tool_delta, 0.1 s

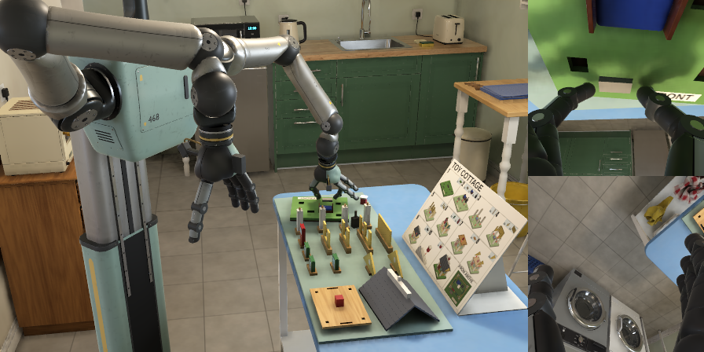R -92 480 948, 0 100 0, 57 0 82, 126, tips 0 -75 145, 23 74 147, 0 74 147, -23 74 147. L 204 872 1876, 5 94 34, -99 1 11, 42, tips 0 31 145, 23 -103 129, 0 -29 147, -23 -102 129. Base. Camera 1722, -1 39 92, 100 3 0

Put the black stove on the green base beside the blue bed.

R500500500500500500500 L502495477503502508489t500494500i500500500m500505500r500500500 B500500500
